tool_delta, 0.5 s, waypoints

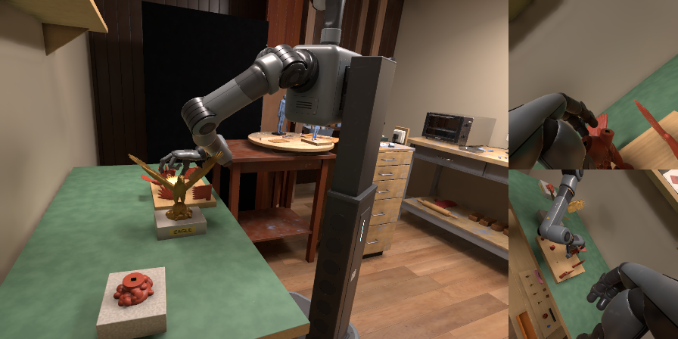R -41 74 1501, -12 98 12, -68 0 -73, 43, tips 17 17 123, 26 77 125, 6 76 124, -13 40 67. L -313 374 1115, -46 87 -19, 80 50 33, 61, tips 17 -7 124, 27 -87 125, 6 -82 125, -13 -40 66. Base. Camera 476, 2 29 96, 100 -7 0

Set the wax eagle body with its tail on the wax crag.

R500500500t500500500i500500500m500500500r500500500 L500500513500500500488t500493500i500506500m500505499r500500500
